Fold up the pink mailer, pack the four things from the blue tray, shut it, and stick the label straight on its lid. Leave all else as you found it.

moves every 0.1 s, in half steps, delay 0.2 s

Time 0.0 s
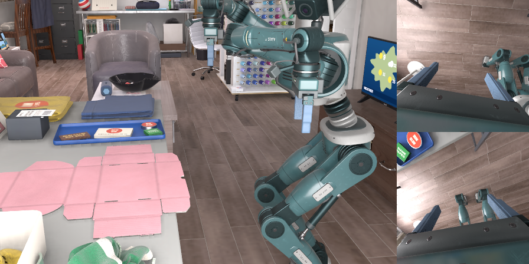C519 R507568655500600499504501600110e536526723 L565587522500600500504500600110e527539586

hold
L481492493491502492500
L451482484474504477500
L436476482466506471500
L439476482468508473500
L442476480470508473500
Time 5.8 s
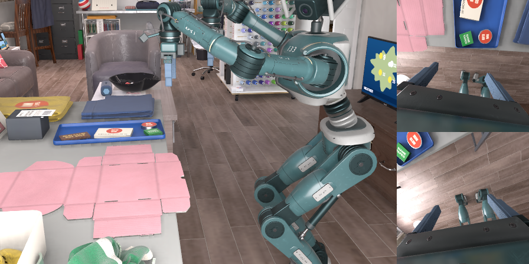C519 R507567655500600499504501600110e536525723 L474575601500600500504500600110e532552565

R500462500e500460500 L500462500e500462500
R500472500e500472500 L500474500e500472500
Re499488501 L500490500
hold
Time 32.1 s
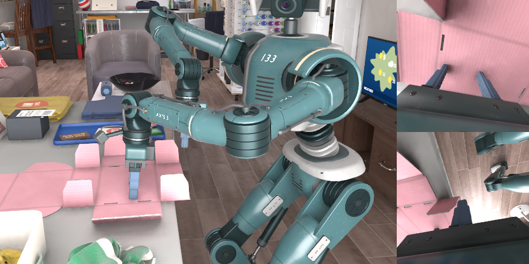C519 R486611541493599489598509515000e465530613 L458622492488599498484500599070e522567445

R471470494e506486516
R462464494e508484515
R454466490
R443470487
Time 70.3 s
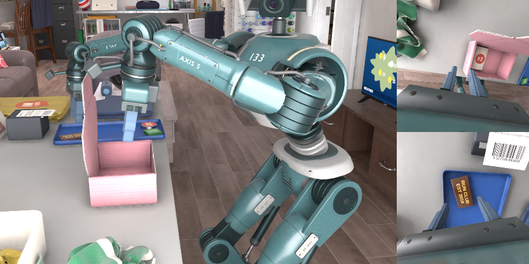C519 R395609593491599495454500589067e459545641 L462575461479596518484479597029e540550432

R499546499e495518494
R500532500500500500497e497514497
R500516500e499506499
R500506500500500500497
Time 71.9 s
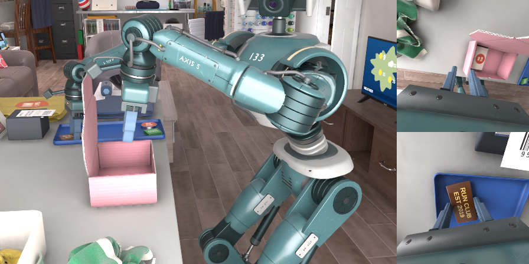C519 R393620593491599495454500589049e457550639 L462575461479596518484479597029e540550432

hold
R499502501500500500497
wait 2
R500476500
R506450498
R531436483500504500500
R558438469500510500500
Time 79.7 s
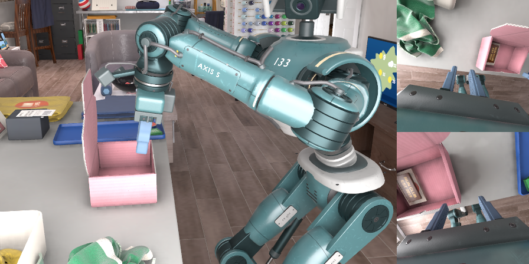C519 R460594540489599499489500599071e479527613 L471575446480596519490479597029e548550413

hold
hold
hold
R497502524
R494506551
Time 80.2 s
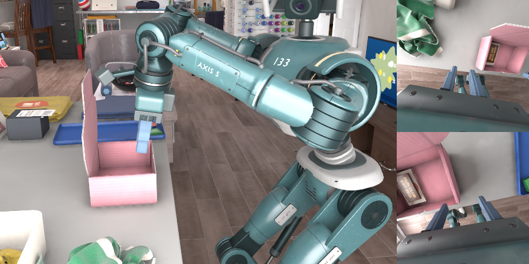C519 R460594540489599499489500599071e478527614 L471575446480596519490479597029e548550413

R488510583500498500500
R487512608
R484512624500498500500e549528606
R483514625500498500500e558532601
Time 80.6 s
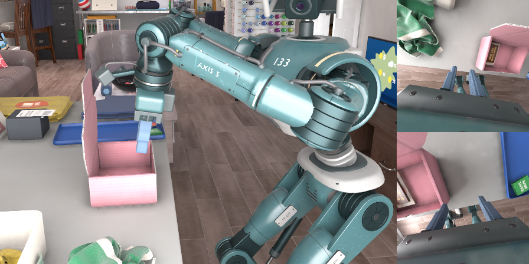C519 R458596558489599499488500599071e483532630 L471575446480596519490479597029e548550413

R483514625500498500500e565540597
R484514627500498500500e570546588
R486514625501496499500e572550578
R483514625e570550564
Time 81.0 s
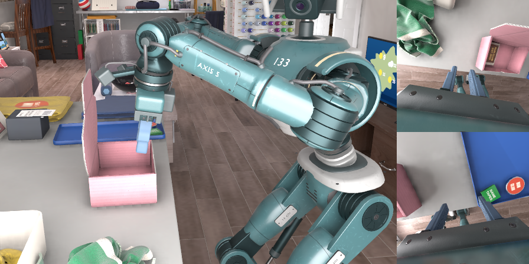C519 R454599586489599498487500599071e498540652 L471575446480596519490479597029e548550413

R480514625500498500500e566548551
R482512618
R488510591
R491508562503498500500
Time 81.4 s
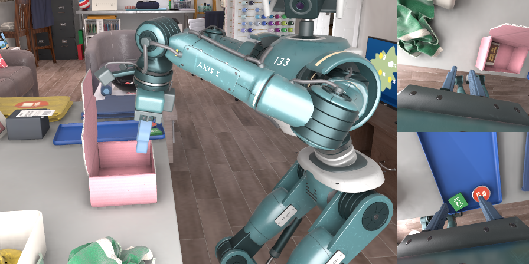C519 R451602614490599497485501599071e513551664 L471575446480596519490479597029e548549413

R495504531
hold
hold
hold
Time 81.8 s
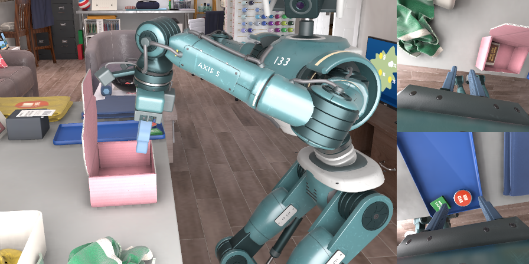C519 R450603622490599498484500599071e517554666 L471575446480596519490479597029e548550413

hold
R503526497
R507554496
R509564498
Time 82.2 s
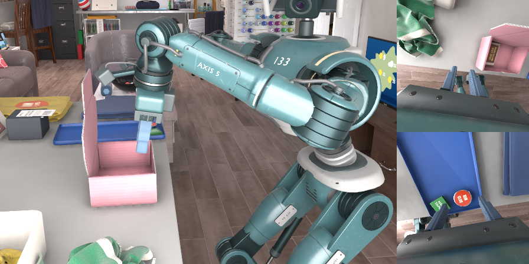C519 R450606622490599499484500599071e517554666 L471575446480596519490479597029e548550413

R504562499
R501546499
R500530500499500501497
R500516500
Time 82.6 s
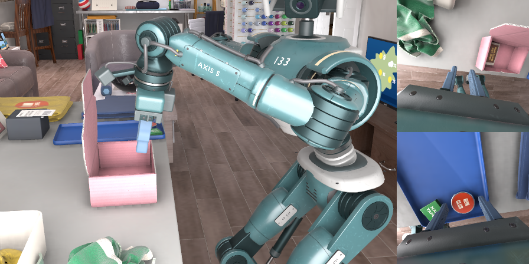C519 R451618622490599499484499599071e517556666 L471575446480596519490479597029e548550413

R500506500500500500497
hold
R500502500499500499497
hold
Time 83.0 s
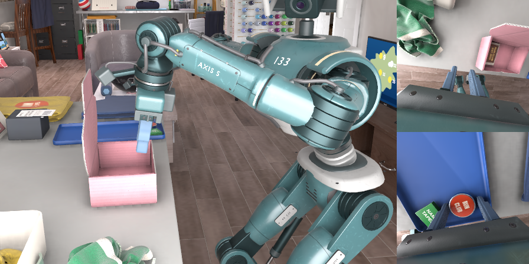C519 R451620622489599499484500599065e517556666 L471575446480596519490479597029e548549413

R500504500500500500497
hold
R500502500500500500497
hold
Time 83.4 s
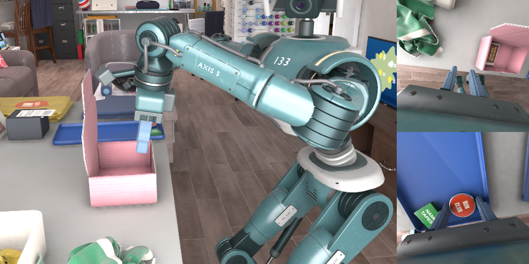C519 R451620622489599499484499599059e517556666 L471575446480596519490479597029e548550413

R500502500499500499497
hold
R501502499500500500497
hold
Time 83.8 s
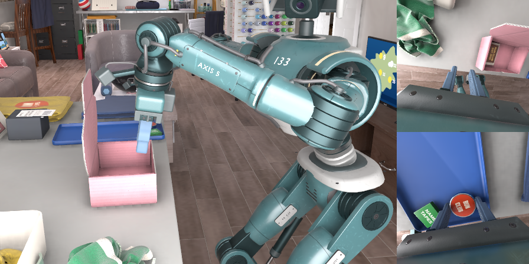C519 R451620622490599499484500599056e517556666 L471575446480596519490479597029e548550413

hold
R500502500
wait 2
R499478499
R500452492
R502438463
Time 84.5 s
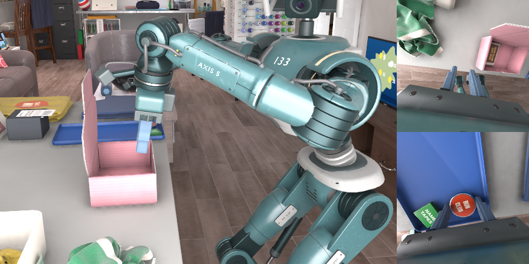C519 R451620622490599499484499599056e517556666 L471575446480596519490479597029e548550413

R501438432
R501452405e445456468
R502464388e432448454
R501468381
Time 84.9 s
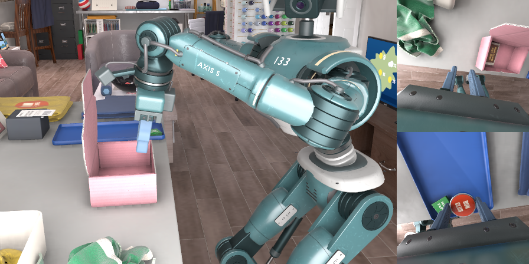C519 R451607611489599498484500599056e510550662 L471575446480596519490479597029e548550413

R501472378
R503472380
R503472383
R503474380e440458409
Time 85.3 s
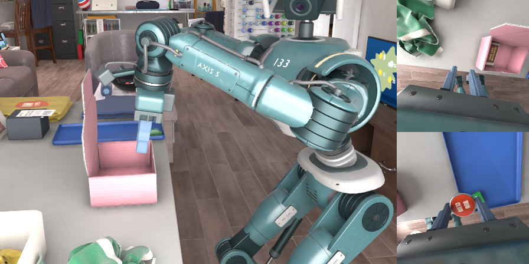C519 R452600584490599499484500599056e493539647 L471575446480596519490479597029e548550413

R503478380e446460401
R504486378500500500500e452470395
R506494377e458482390
R509502377e465490389
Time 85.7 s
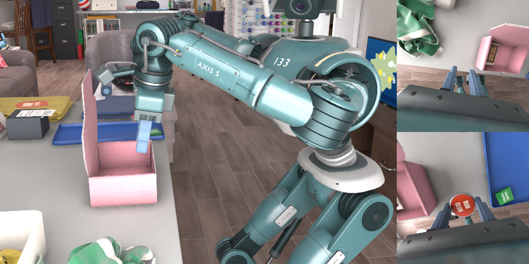C519 R452595561490599499484500599056e484532631 L471575446480596519490479597029e548550413

R508506380e475494391
R507514387
R506526398
R504560432
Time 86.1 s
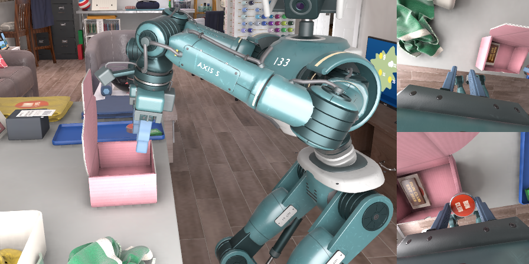C519 R454595530490599499484500599056e475530600 L471575446480596519490479597029e548550413

R500590470
R498588494
R499570501
R501546501e496518496
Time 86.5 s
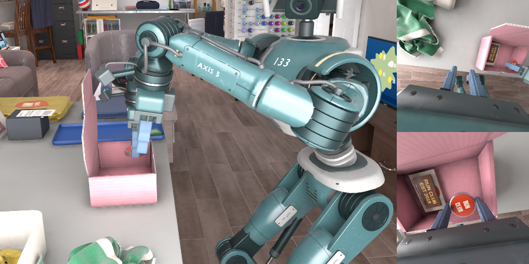C519 R455610517490600499484500599056e472539590 L471575446480596519490479597029e548550413

R500528500e499508496
R500514500
R499508501500500500509
hold
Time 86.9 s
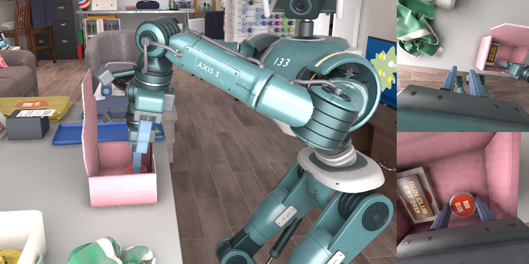C519 R455619517490599498484500599056e472542589 L471575446480596519490479597029e548550413

hold
R500500500
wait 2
R500476500
R500448500
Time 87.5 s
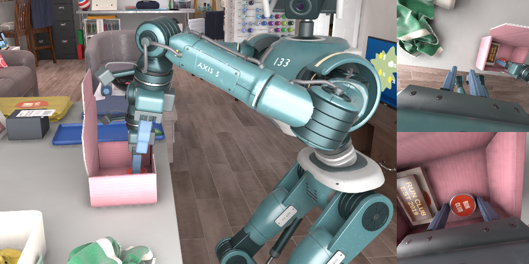C519 R455620517490599498484500599065e471542589 L471575446480596519490479597029e548550413

R500416503
R498398510500500500505
R491410538500498500500
R483440568500492500500e513468569
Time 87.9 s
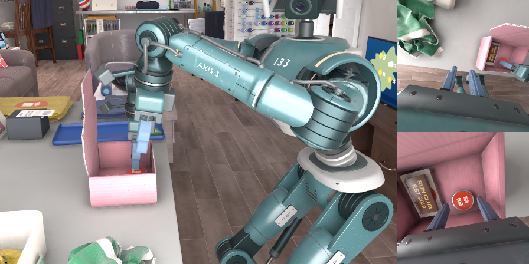C519 R454606518490599498484500599065e473534592 L471575446480596519490479597029e548550413

R476468599500490500500
R473488617501488499500
R476498626501486499500
R483502625500486500500
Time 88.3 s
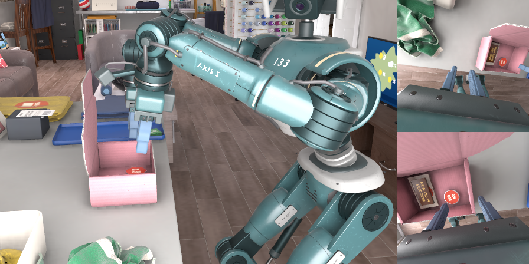C519 R450594535489599497478500598070e477531612 L471575446480596519490479597029e548550413

R497510623500486500500e542518607
R511518624500486500500e553522608
R521522623500486500500
R524524623501486499500
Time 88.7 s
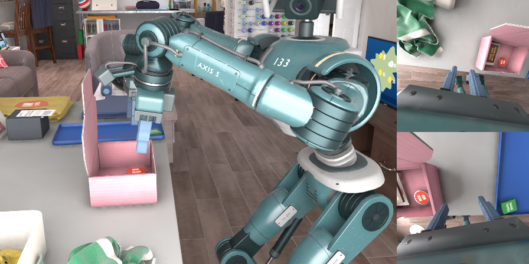C519 R448596564490599496467500595070e486536637 L471575446480596519490479597029e548550413

R525524622501486499500
R524522615500486500500
R519518590501490499500
R513512560501494499500
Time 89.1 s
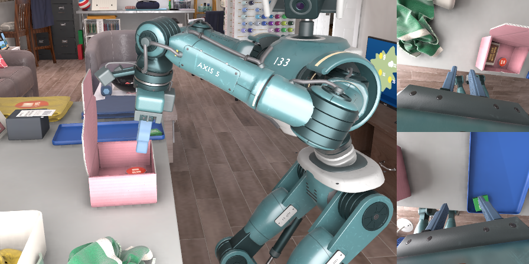C519 R454601591490599495457501590070e504547658 L471575446480596519490479597029e548550413

R507506529
hold
hold
hold
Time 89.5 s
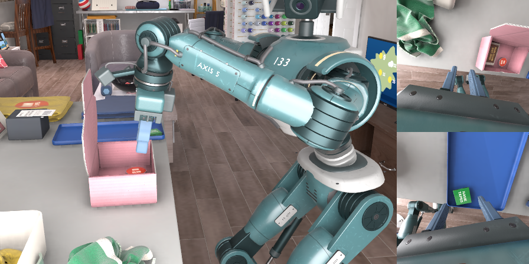C519 R457603602491599495453501589070e510550662 L471575446480596519490479597029e548550413

R504526502500500500497
R508554500
R508566500500502500497
R504562502
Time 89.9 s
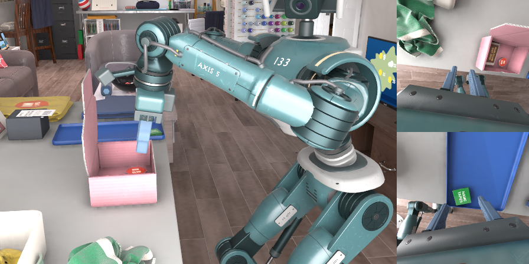C519 R457607602491599495453500589067e510552663 L471575446480596519490479597029e548550413

R501548501
R500530500500500500497
R500516500
R500506500500500500497
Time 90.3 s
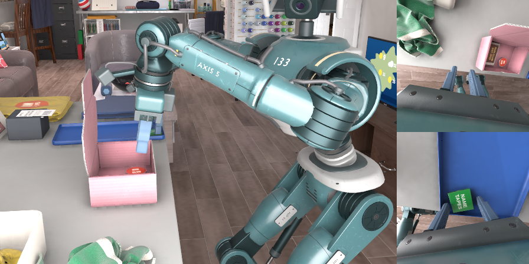C519 R458619603491599495454500589061e510554662 L471575446480596519490479597029e548550413

hold
R500502500500500500497
hold
R501502499500500500497
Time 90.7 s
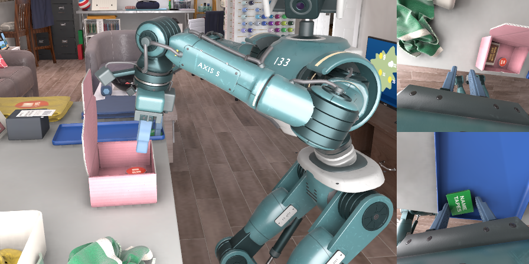C519 R458620603491599496454500589055e510554662 L471575446480596519490479597029e548550413

hold
R500502500499500499497
R500502500
R500502500500500500497
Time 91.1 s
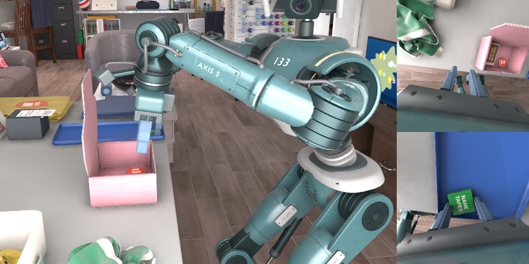C519 R458620603490599496454499589052e510554662 L471575446480596519490479597029e548550413

hold
R500502500500500500497
hold
R500502500499500499497
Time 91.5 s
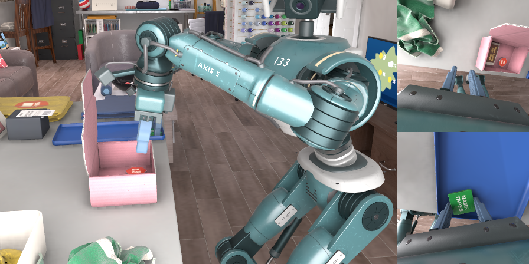C519 R458620603491599496454499589049e510554662 L471575446480596519490479597029e548550413

hold
hold
R500478497
R498450491e497486497
R489436467500506500500e477466483
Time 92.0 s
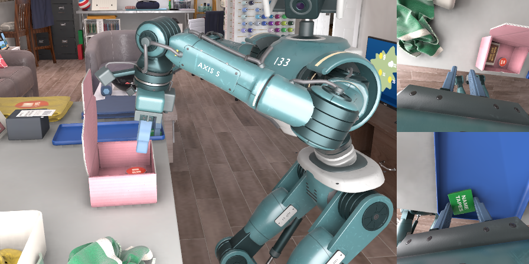C519 R458620603491600495454500589048e510554662 L471575446480596519490479597029e548550413

R482436438501512501500e450454462
R474444413501516501500e430452442
R471456395500520500500e418452423
R470464388500522500500e422454412
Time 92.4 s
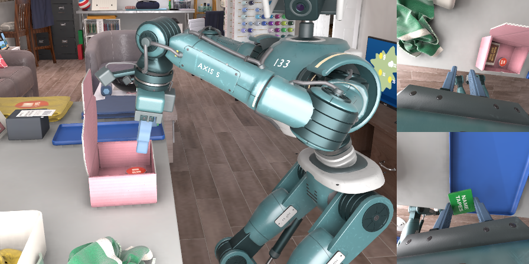C519 R455606593490599496460499592048e500545655 L471575446480596519490479597029e548550413

R470464388500522500500e432456405
R470464388500520500500e441460400
R473470388500516500500e449468395
R480482381499512501500e457478394
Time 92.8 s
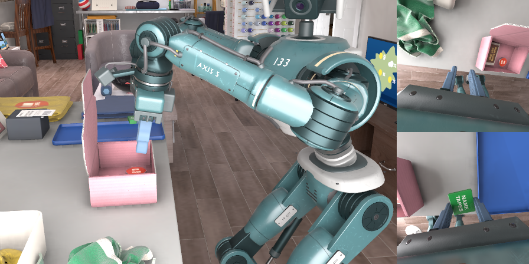C519 R448598568490599498475499597048e484535633 L471575446480596519490479597029e548550413

R487496380499506501500e464488390
R490502378499502501500e470496385
R491506379499502501500e478504385
R492514386e485510390
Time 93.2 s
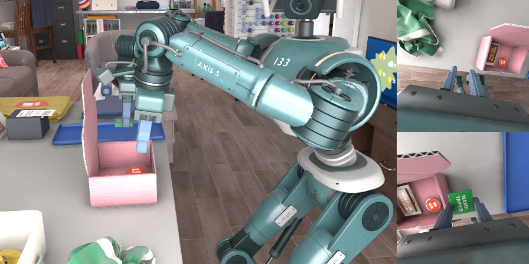C519 R444594541490599499483500599048e475532608 L471575446480596519490479597029e548550413

R494528401
R495562435499500501500
R496592471
R498588494
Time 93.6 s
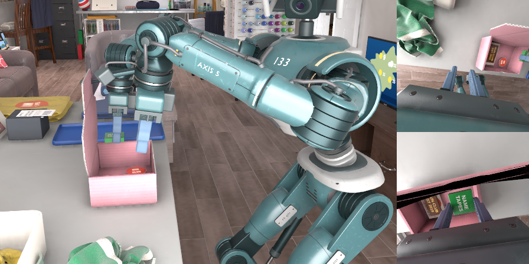C519 R443598519490599498484500599048e473534590 L471575446480596519490479597029e548550413

R500568500
R500546500
R500530500
R499516501
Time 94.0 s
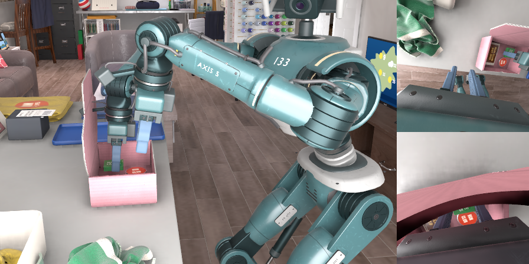C519 R442617515490599498484500599048e471544585 L471575446480596519490479597029e548550413

R500508503500500500509
hold
hold
hold
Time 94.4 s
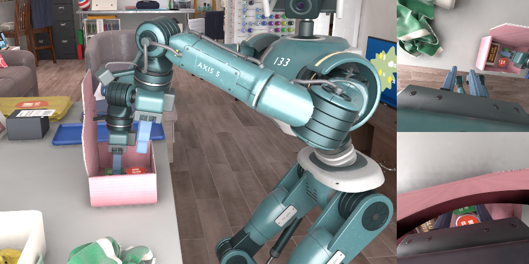C519 R442620515489599498484500599055e471546585 L471575446480596519490479597029e548550413

hold
hold
R500478500 L495498507501510504500
R500450500 L492496515501522510500
R499416501500502500500 L489494523501536513500
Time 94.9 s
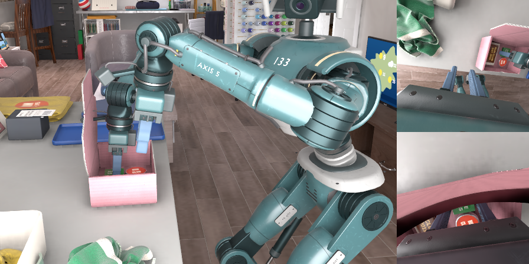C519 R442619516490599498484500599057e471546585 L471575446480596519491479597029e548550413

R500392503499504499470e514442509 L483490532500550518500
R503390521495518491500 L481488536502556523500
R509400543488536484500 L482490537502558523500
R512416567480556478500 L481490539503558521500
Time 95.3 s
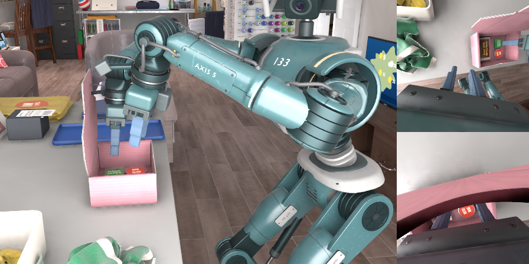C519 R442600516490600497487502599049e473537587 L468573452476593527524479595029e546551414

R515426583476572470500 L481490539503556521500
R516430587474576467500 L478492533502556523500
R511434584474578467500 L469496522502556523500e475504514
R490448573474578467500e533504597 L453504502503554521500
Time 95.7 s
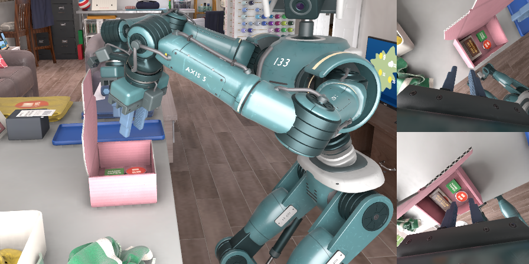C519 R446579535506598479541517589027e477530613 L463571461476588541569487571029e541554416

R465466560474578467500e527512575 L437512484503554521500
R431494537475576469500e510524542 L428518473502554520500
R407516519476570470500e495528510 L428518470500550521500
R416520508480556478500 L443516475502538517500
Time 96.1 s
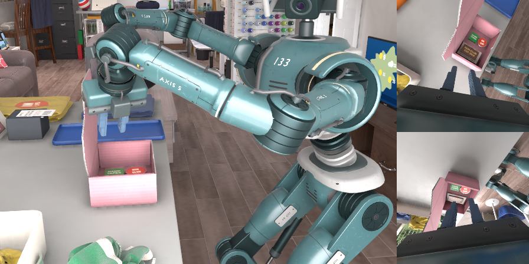C519 R438571548509588454588515546027e482533629 L450573458482584552593498536029e530554423

R442514504487538485500 L464510484499526511500
R472506501493518493500 L482502492498512507500
hold
R500500500
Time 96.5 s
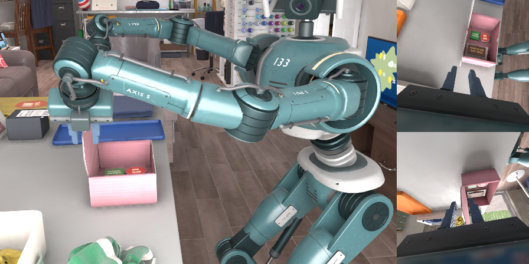C519 R425574549504582443598506516027e481537628 L441575455486582556599506516029e521553432

L501500499500500500500
hold
R500504497 L499504501
R501522486 L494522508
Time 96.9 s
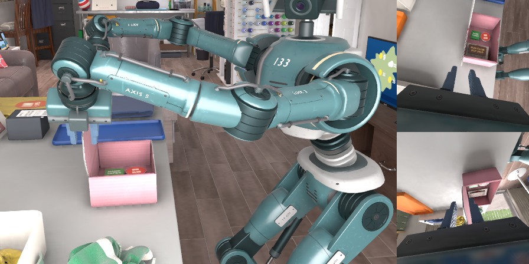C519 R425574549504582442599506516027e480537628 L441575455486582556599507515029e520553432

R501542475500500503497 L491542516499498501497
R500546470 L492548524
R502540472 L494540524501500501497
R504530478500500500497 L496530520
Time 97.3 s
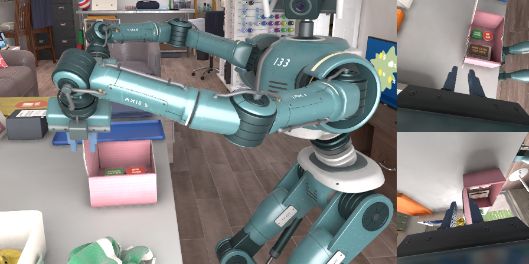C519 R425581546503582443598507516024e479539627 L440582457485582555598507516026e520556432

R505522488 L499520514500500500497
R506510495500500500497 L502510509
R504502499 L505504503500500500497
R503500500500500500497
